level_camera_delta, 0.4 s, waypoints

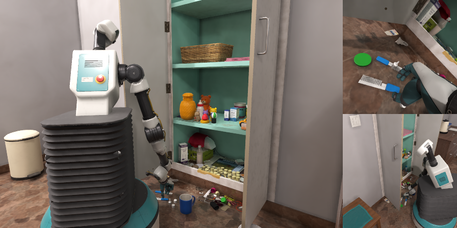R -59 823 1355, -4 100 -4, 42 6 91, 40, tips 15 19 124, 23 74 125, 6 74 126, -10 40 66, -21 39 59. Camera 860, 0 19 98, 100 2 0

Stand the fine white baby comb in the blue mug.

R495520494492508500495t500504500i500496500m500496500r500500500l500500500
